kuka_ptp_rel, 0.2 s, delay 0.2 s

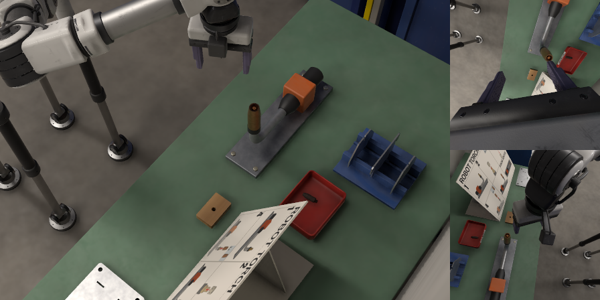R joints 47 118 -76 90 -61 102 116, 727 43 297, 0 1 -100, 92 40 0, 80. Torso joints 571. Camera 1166 -556 1265, -30 40 -87, 83 55 -3

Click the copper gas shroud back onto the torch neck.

END
